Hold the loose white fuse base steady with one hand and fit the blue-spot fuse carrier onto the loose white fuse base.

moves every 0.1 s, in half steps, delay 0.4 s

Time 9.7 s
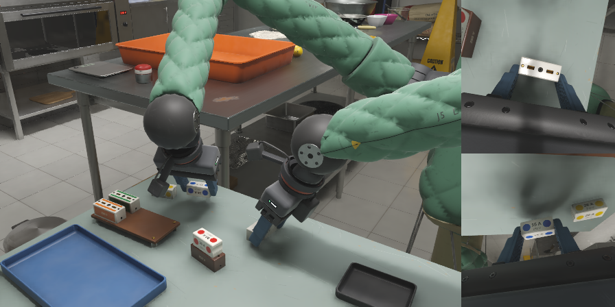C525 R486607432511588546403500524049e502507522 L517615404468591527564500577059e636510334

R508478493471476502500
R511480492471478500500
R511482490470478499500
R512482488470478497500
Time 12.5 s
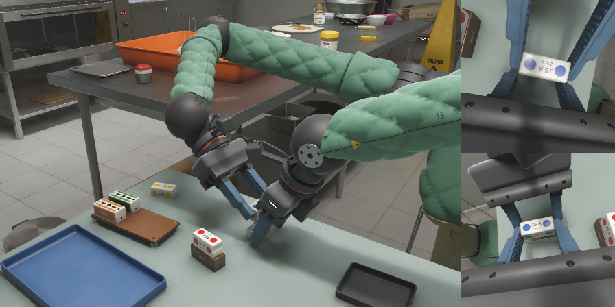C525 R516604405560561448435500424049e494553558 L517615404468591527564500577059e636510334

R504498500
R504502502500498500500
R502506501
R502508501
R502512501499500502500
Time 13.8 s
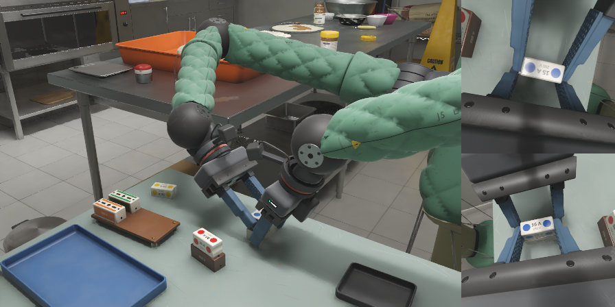C525 R516608405560560448435499424049e493554558 L517615404468591527564500577059e635511334

R502502501502500501500 L502504501
R502496501
R502492501
hold
R504490502
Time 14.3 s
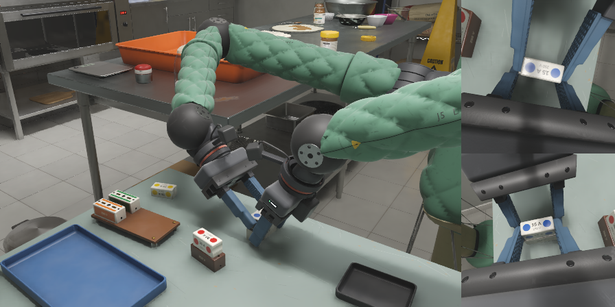C525 R516608405561560448435499424049e493554558 L517615404468591527564500577059e635511334

hold
hold
R504494502501500498519 L504502500498500499515
R504496502 L504500500
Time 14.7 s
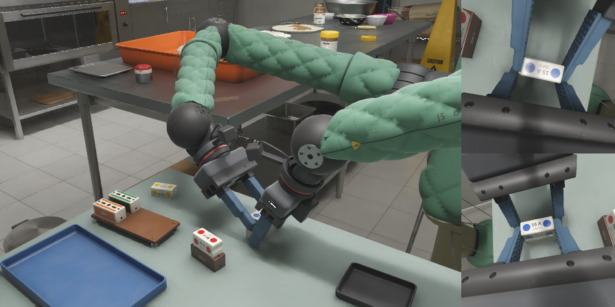C525 R516608405560561448435499424049e493554558 L517615404467590528564500577059e636511333

L504498502
L502494501
R497492505 L505488498
R491484509 L510478493
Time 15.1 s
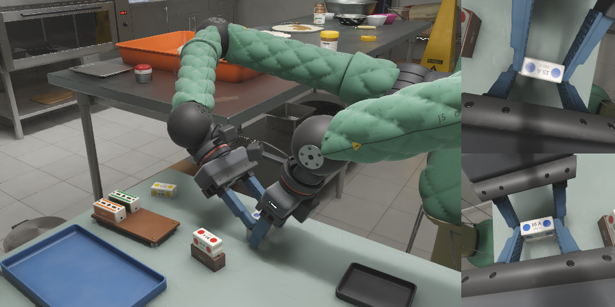C525 R516608405560561448435500424060e493554558 L517615404468590528564499577074e636511333

R483472517 L516462490
R476460524 L519450487
R471450529 L524440482e529492485
R470446530 L526438481e531490486
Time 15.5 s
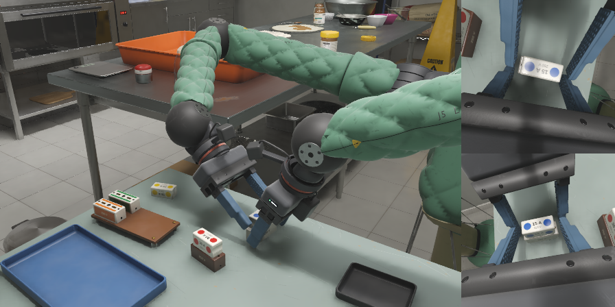C525 R515607406561561448435500424068e493554558 L517614404468591527564500577074e636510333

R475450526 L524442482e526494486
R483460517 L517456488e516500490
R489478508 L511476492e503506495
L504492497e493510497
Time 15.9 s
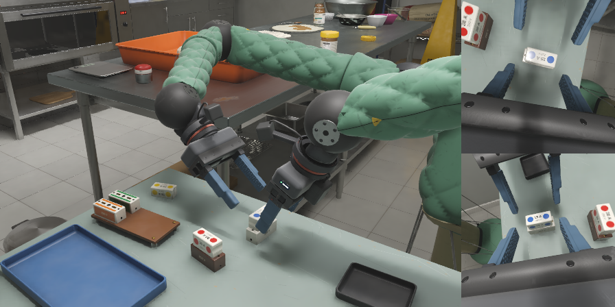C525 R508597412560560448435500424068e496557565 L522602400468591527564500577074e646506330

Le487512499
hold
hold
hold
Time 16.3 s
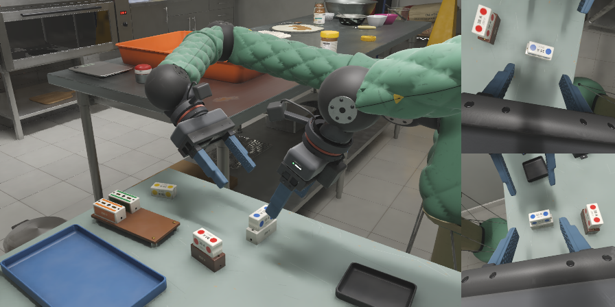C525 R505592414561561448435500424068e497557566 L524596398468591527564500577074e649504329

hold
hold
hold
hold
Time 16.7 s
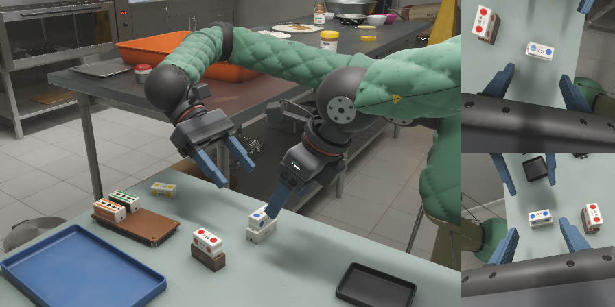C525 R505592414561560448435500424068e497557566 L524596398468591527564500577074e649504329

hold
hold
hold
hold
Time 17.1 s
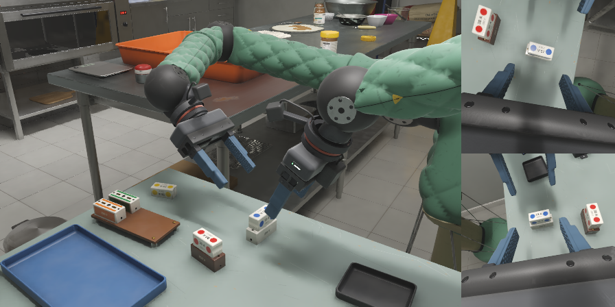C525 R505592414561560448435500424068e497557566 L524596398468591527564500577074e649504329

done
